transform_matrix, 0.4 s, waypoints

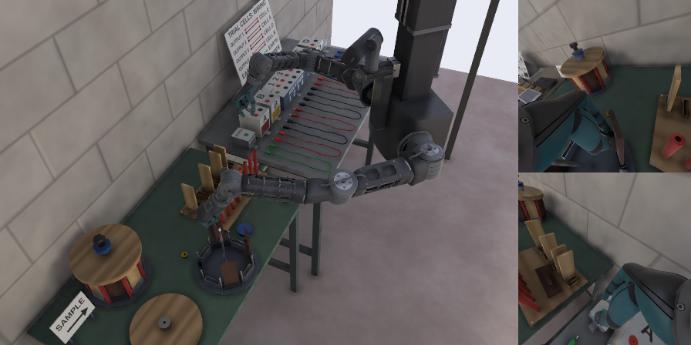R 534 -328 199, -11 34 -94, 92 -32 -22, 13, tips 15 27 125, 15 66 126, 6 43 74, -10 40 66. L 790 164 154, -11 -17 -98, -99 -10 13, 3, tips 15 -31 125, 17 -55 126, 6 -43 68, -10 -41 60. Base. Camera 815 1233 1434, -14 -69 -71, -97 25 -6
right matrix: 0.374 0.921 -0.106 0.534 0.885 -0.320 0.338 -0.328 0.277 -0.220 -0.935 0.199; gripper: 0.013; thumb: 0.015 0.027 0.125; index: 0.015 0.066 0.126; middle: 0.006 0.043 0.074; ring: -0.010 0.040 0.066
left matrix: 0.122 -0.987 -0.108 0.790 -0.980 -0.102 -0.173 0.164 0.160 0.127 -0.979 0.154; gripper: 0.003; thumb: 0.015 -0.031 0.125; index: 0.017 -0.055 0.126; middle: 0.006 -0.043 0.068; ring: -0.010 -0.041 0.060
base: 0.000 0.000 0.000

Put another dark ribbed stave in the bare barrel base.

right matrix: 0.374 0.921 -0.106 0.534 0.885 -0.320 0.338 -0.328 0.278 -0.220 -0.935 0.199; index: 0.015 0.066 0.125; middle: 0.006 0.043 0.073; ring: -0.010 0.040 0.065
left matrix: 0.113 -0.992 -0.052 0.785 -0.981 -0.103 -0.165 0.173 0.158 0.070 -0.985 0.148; gripper: 0.000; thumb: 0.015 -0.035 0.123; index: 0.017 -0.051 0.124
